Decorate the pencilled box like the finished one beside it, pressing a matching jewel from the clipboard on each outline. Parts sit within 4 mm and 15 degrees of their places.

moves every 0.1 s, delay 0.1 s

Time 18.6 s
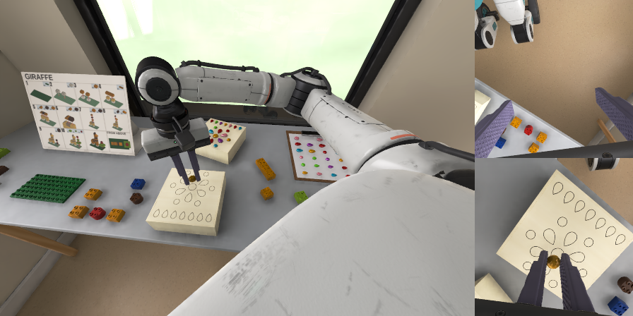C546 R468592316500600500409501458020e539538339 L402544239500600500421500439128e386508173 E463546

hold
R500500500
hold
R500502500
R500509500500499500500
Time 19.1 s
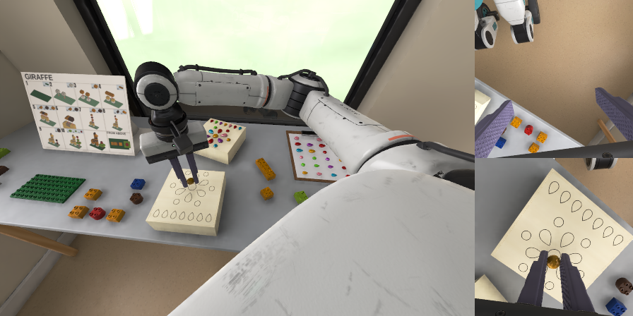C546 R467593315500600500409500458020e537539338 L402544239500600500421500439128e386508173 E463546

R499517501
R500517501
R500512500
R500507500
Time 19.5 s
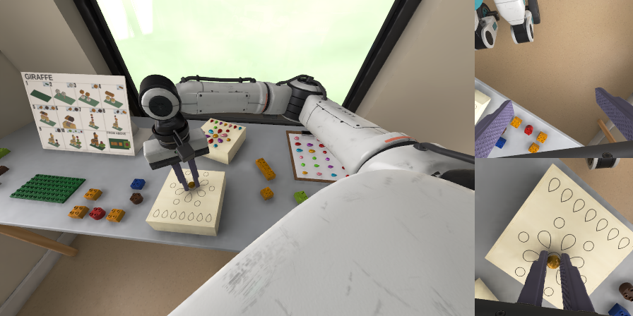C546 R467598316500600500409500458020e538542338 L402544239500600500421500439128e386508173 E463546

R500505500
R500504500
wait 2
R500504500500500500510
R500504500500500500507
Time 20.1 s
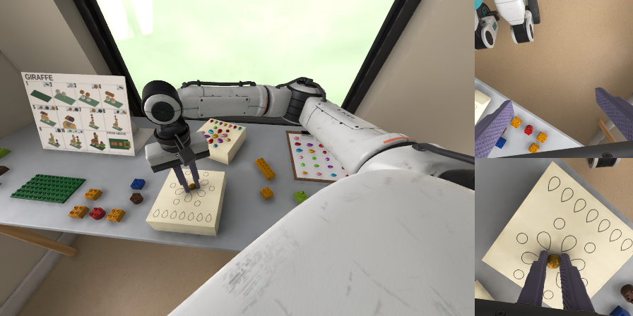C546 R467600316500600500409500458020e538543338 L402544239500600500421500439128e386508173 E463546

hold
hold
hold
hold
R500498500e499494500
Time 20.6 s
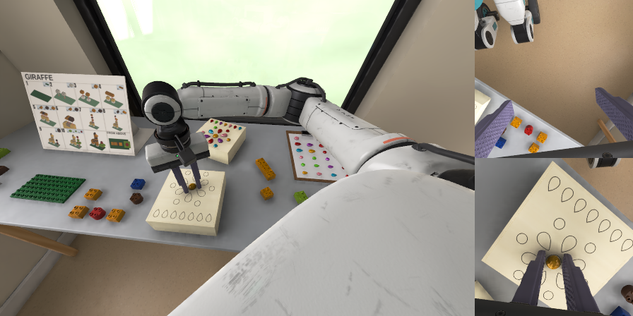C546 R467600316500600500409500458027e538543338 L402544239500600500421500439128e386508173 E463546

R500491500
R508481506500499500500
R522474515500496500500
R536476524500492500500
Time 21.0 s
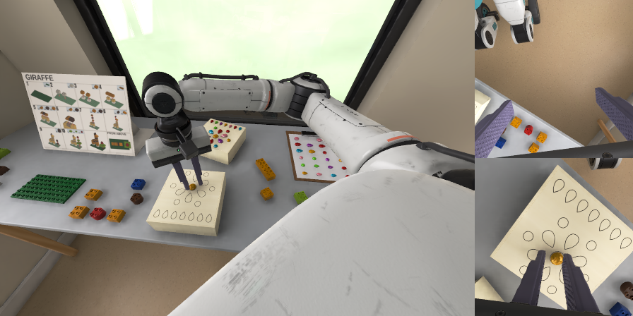C546 R470595317500600500410500456027e539541339 L402545239500600500421500439128e386508173 E463546

R547485531500488500500
R553492535500486500500
R555497536500485499500
R554501536500484499500
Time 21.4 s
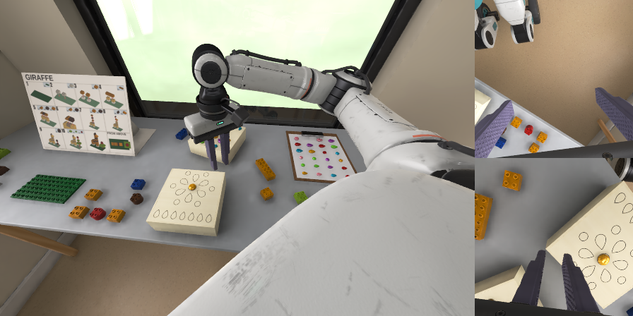C546 R490589331499600500419499441027e560538339 L402545239500600500421500439128e386508173 E463546

R554503536500483499500
R554505536500483499500
R554506536500484499500
R554507536500484499500
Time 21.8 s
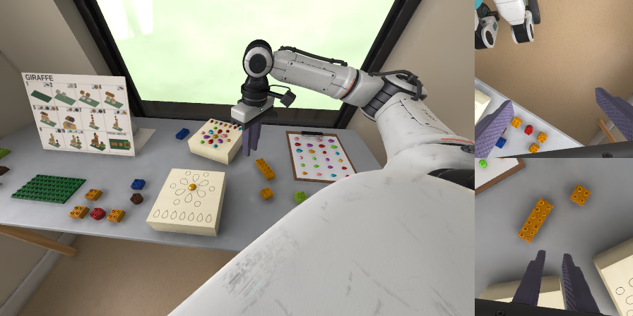C546 R514590347500600500436499423027e584539333 L402545239500600500421500439128e386508173 E463546

R554508536501483500500
R554510536501483500500
R554511535501484499500
R552513535501484499500
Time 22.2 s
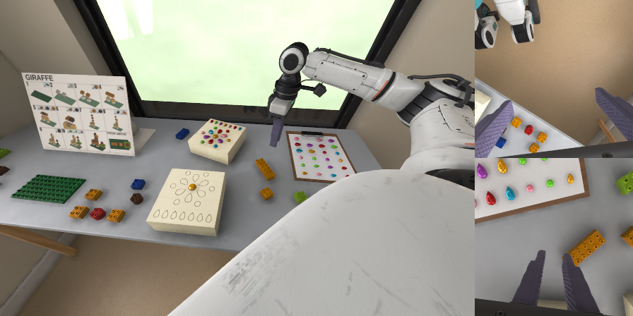C546 R538594363499600499457499410027e599538324 L402545239500600500421500439128e386508173 E463546

R552515535501483500500
R550517534501484499500
R546519531501485499500
R534520523501488500500
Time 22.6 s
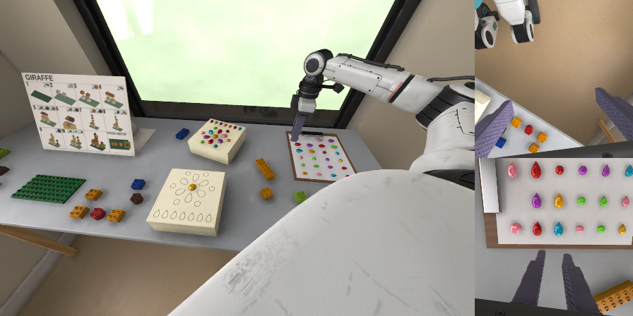C546 R560601378500600500479500402027e605537319 L402545239500600500421500439128e386508173 E463546

R520518514501492500500
R508512507501495499500
R502505502
hold
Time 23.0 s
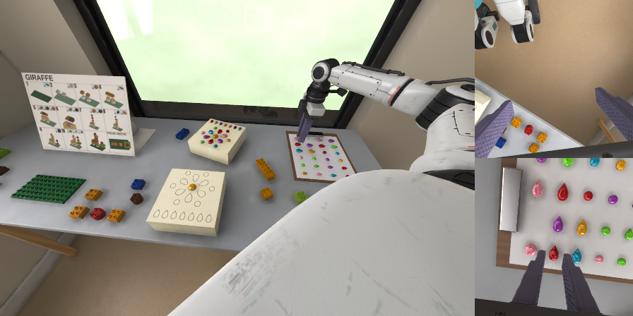C546 R568608383500600500490500400027e606538318 L402545239500600500421500439128e386508173 E463546

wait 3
R499500500
hold
R499500500
hold
hold
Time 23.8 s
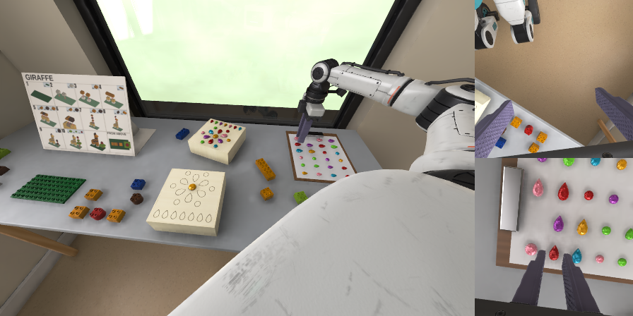C546 R568607383500600500490500400027e606538318 L402545239500600500421500439128e386508173 E463546

R500509500
R500517500
R500518500
R500513500
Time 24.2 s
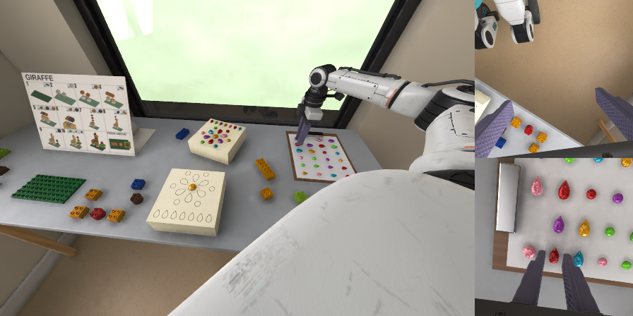C546 R568612383500600500490500400027e605538319 L402545239500600500421500439128e386508173 E463546

R500507500
R500503500
R500501500
hold
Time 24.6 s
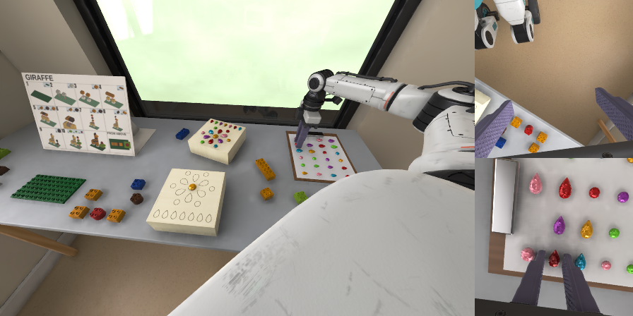C546 R567615383500600500490500400027e605539319 L402545239500600500421500439128e386508173 E463546

R500500500500500500473
hold
R500500500
hold
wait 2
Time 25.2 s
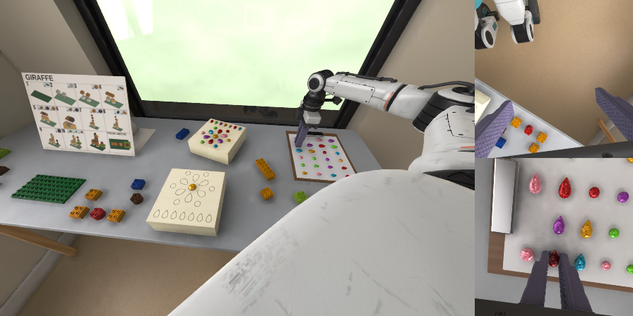C546 R567615383500600500490500400016e605539319 L402545239500600500421500439128e386508173 E463546

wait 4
R501500500
hold
hold
hold
R500493500
R498484499500501500500
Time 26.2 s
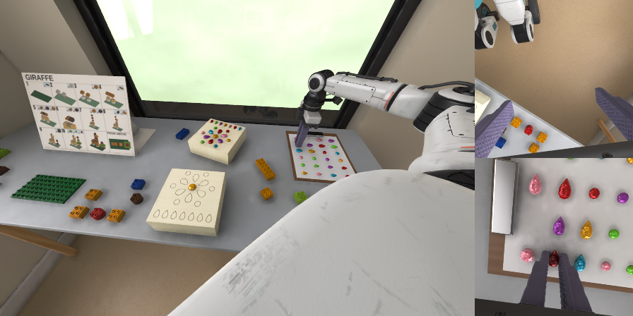C546 R568615383500600500490500400016e605539319 L402545239500600500421500439128e386508173 E463546

R489472493500504500500
R477465487499509500500
R464466479499515500500
R453472474499519500500
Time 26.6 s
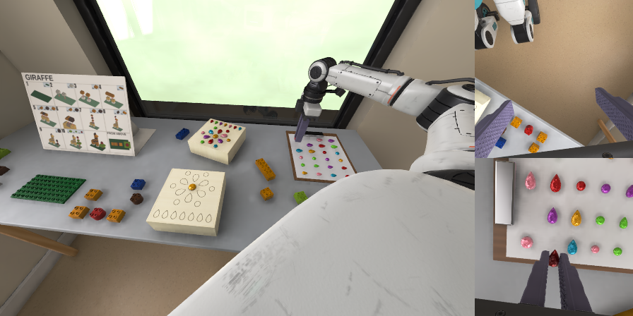C546 R563604381500600500483500401016e605538319 L402545239500600500421500439128e386508173 E463546

R449478471499522500500
R447482470499524501500
R446486469500525501500
R445489468499525500500e474503519
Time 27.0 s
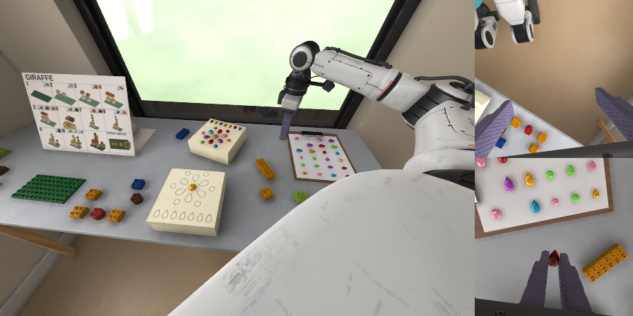C546 R542594368500600500453500412016e600538323 L402545239500600500421500439128e386508173 E463546

R445492468499525500500e467503521
R445493469499525501500e465504520
R445495469499525501500e461505519
R445496469499525501500e456503518
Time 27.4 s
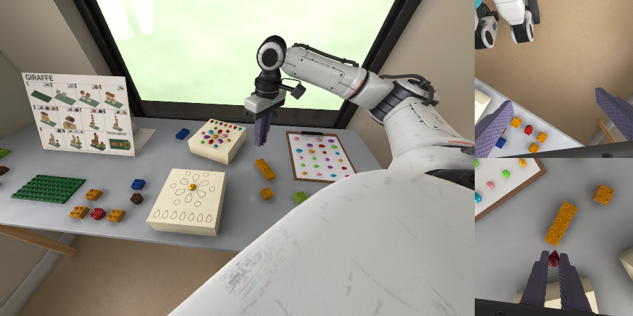C546 R518589354500600500424501435016e587540332 L402545239500600500421500439128e386508173 E463546

R444497469500525500500e454499516
R444499468500525500500e452495513
R445501469500525501500e449495509
R446504469500524501500e450489506
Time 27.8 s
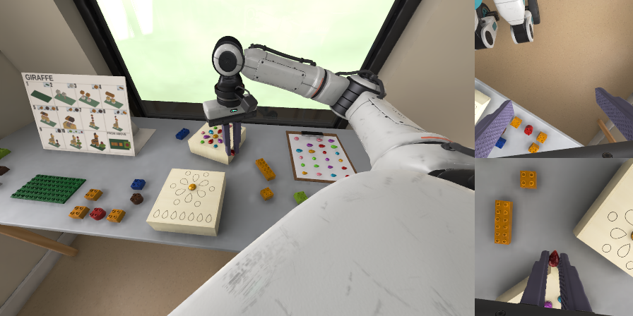C546 R493588340501600500406501467016e565540339 L402545239500600500421500439128e386508173 E463546

R449507471500523501500e454490502
R456509475500520501500
R470511484500515501500
R485512491500510501500
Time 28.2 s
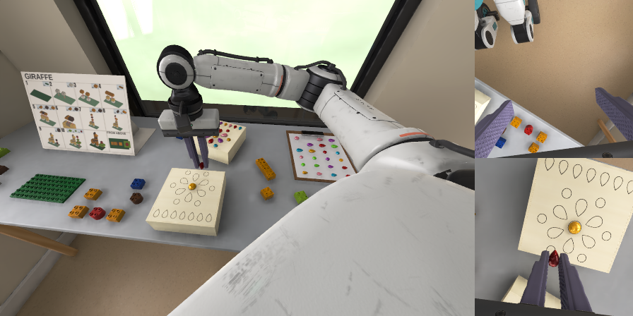C546 R472590328501600500400501500016e544536339 L402544239500600500421500439128e386508173 E463546

R494507497
hold
hold
hold
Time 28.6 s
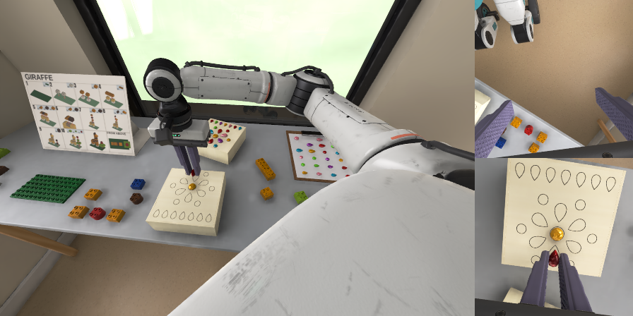C546 R467594325500600501400500509016e540538339 L402544239500600500421500439128e386508173 E463546

R500507500
R500513500
R500514500
R500510501
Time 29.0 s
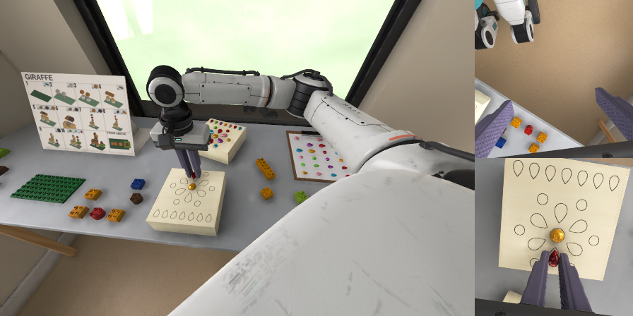C546 R467597325500600500400500509016e540539339 L402544239500600500421500439128e386508173 E463546

R501507501
R500506500
hold
hold
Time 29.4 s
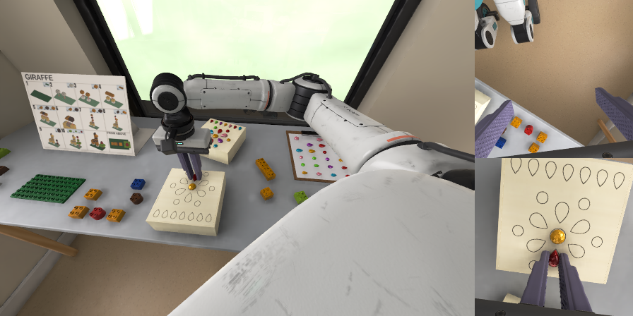C546 R468600326500600501400500509016e541541339 L402544239500600500421500439128e385508173 E463546

hold
R500503500499500500510
R500503500499500500507
hold
hold
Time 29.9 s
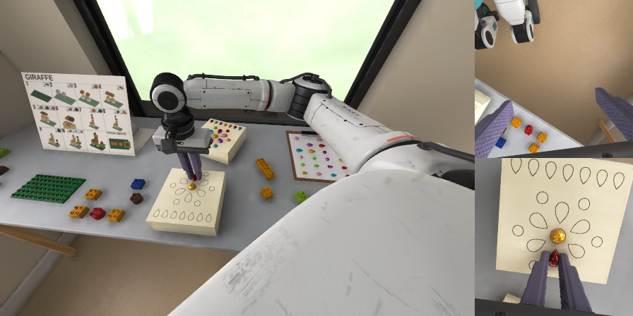C546 R468600326500600500400500509024e541541339 L402545239500600500421500439128e386508173 E463546

hold
hold
R500498500
R500491500
R507482503
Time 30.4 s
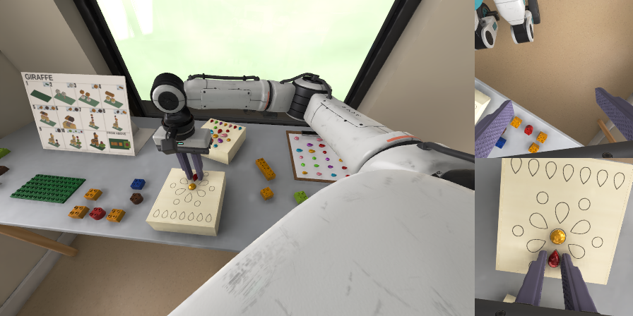C546 R468600326500600500400501509023e541541339 L402544239500600500421500439128e386508173 E463546

R520475509
R535477516500502500500
R547484521500505500500
R554492524500510500500e555495497
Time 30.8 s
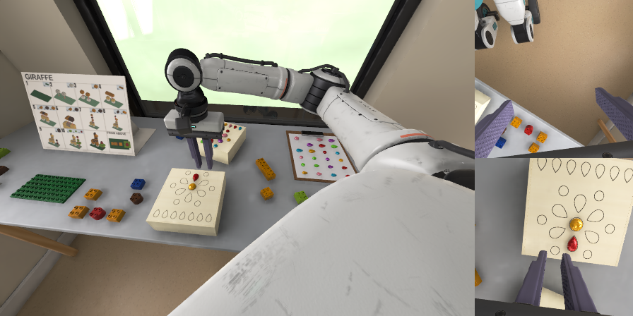C546 R478590331500600500401500511023e549538340 L402544239500600500421500439128e386508173 E463546

R556496525500514500500e557494493
R556498526500517500500
R555499526499519499500
R555501525499520499500
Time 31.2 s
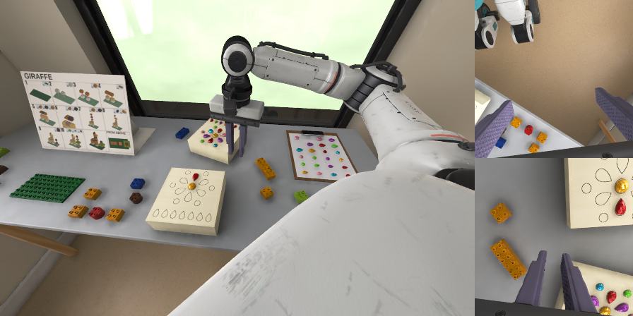C546 R503588342499600500405499532023e574535337 L402544239500600500421500439128e386508173 E463546

R556503525500520499500
R556503525500520499500
R555504526500520499500
R555505526500520500500e533495475
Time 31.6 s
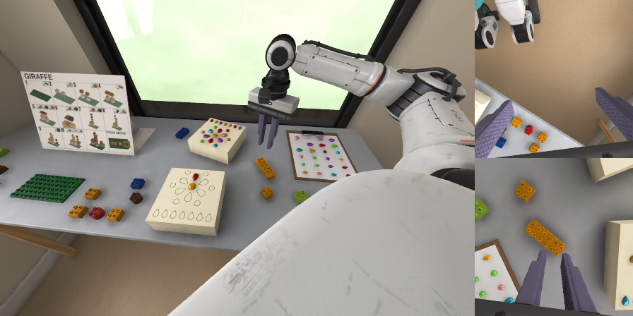C546 R527589353500600499420500560023e594536328 L402544239500600500421500439128e386508173 E463546

R555506525501520500500
R556506525501520499500
R555507526500520499500
R555508526500520499500
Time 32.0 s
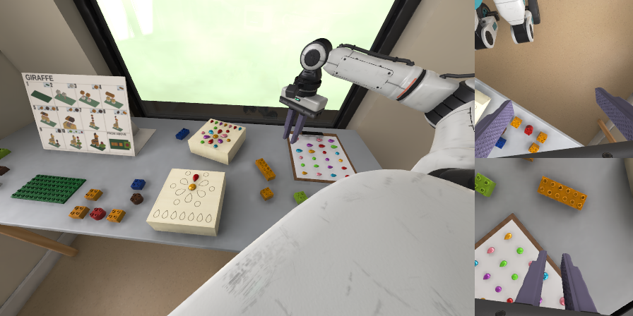C546 R551592365500600500441500581023e607535317 L402545239500600500421500439128e386508173 E463546

R555508525500520499500
R555509525500520500500
R555510525501520500500
R555512525501519499500
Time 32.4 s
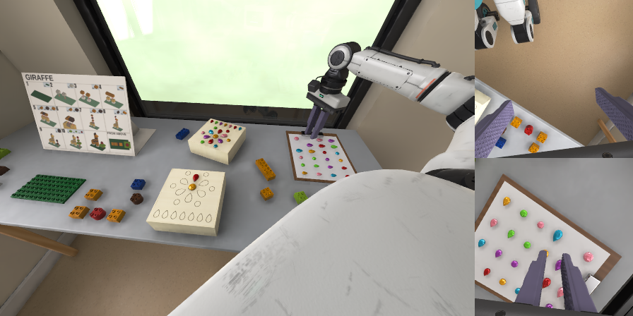C546 R575596376499600499469501595023e612534311 L402545239500600500421500439128e386508173 E463546

R554513525501519499500
R550515524500519499500
R545517521501517499500
R534517516501514499500
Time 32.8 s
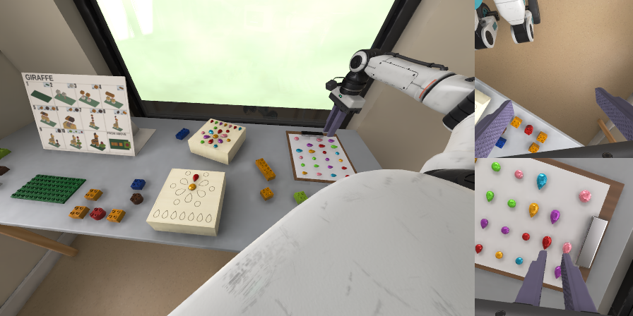C546 R598602386499600499497501600023e612535312 L402545239500600500421500439128e386508173 E463546

R520514510501510499500
R507510506501505499500
hold
R500501501500500500500
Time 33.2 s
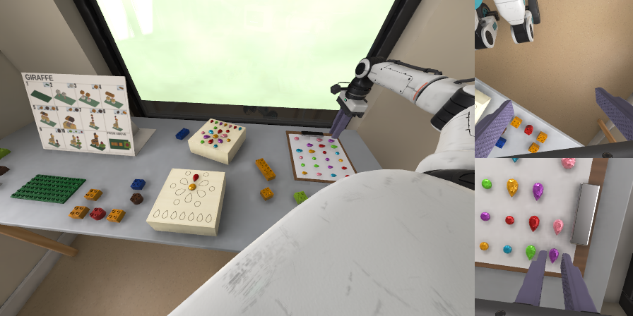C546 R606607390500600500510500600023e609536315 L402545239500600500421500439128e386508173 E463546

R500500500
hold
hold
R499508500
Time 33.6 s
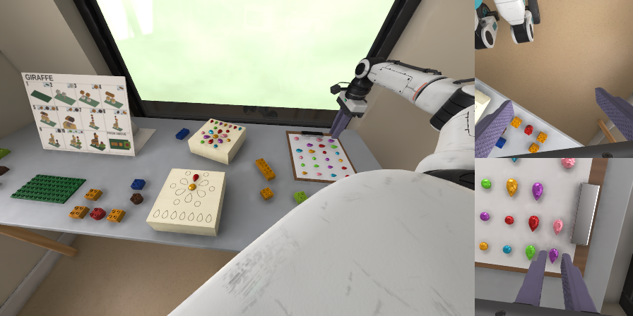C546 R606607390500600500510500600023e609536315 L402545239500600500421500439128e386508173 E463546

R499517500
R500518500
R500513500
R500508500
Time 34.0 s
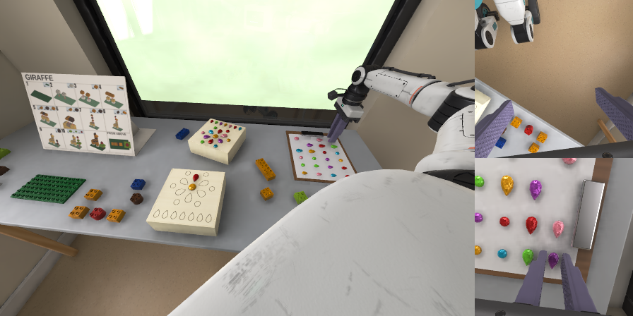C546 R606613390500600500510500600023e609537315 L402545239500600500421500439128e386508173 E463546

hold
R500501500
R500500500500500500477
hold
hold
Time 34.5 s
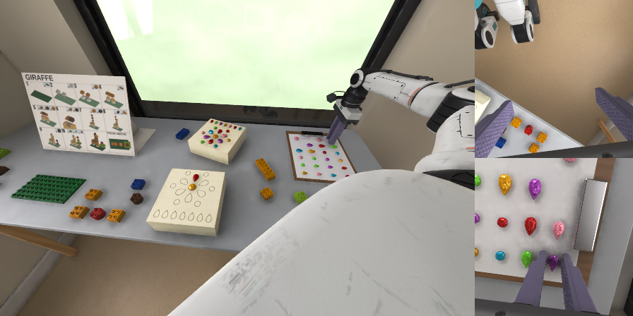C546 R606615390500600500510500600023e608537316 L402545239500600500421500439128e386508173 E463546

hold
hold
hold
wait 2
R500493499
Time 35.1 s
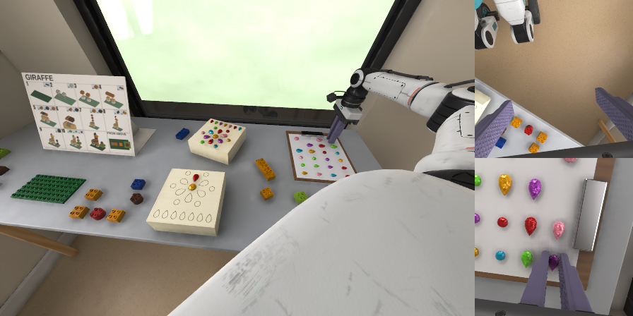C546 R606615390500600500510500600016e608537316 L402545239500600500421500439128e386508173 E463546

R498485499500499500500
R490476495500493500500
R479469489500485500500
R467469482500475500500
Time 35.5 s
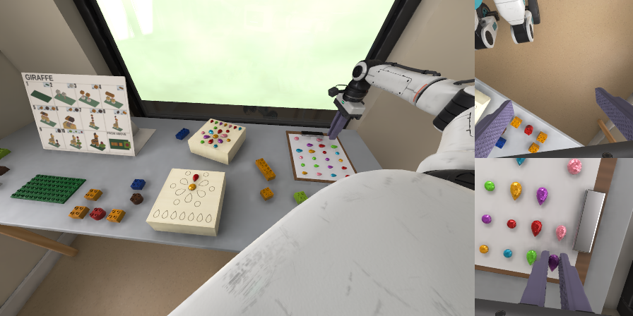C546 R603607388500600500502500600016e610536314 L402545239500600500421500439128e386508173 E463546

R456474477500466500500
R450480474499460500500
R448484473499458500500
R448487473499458501500
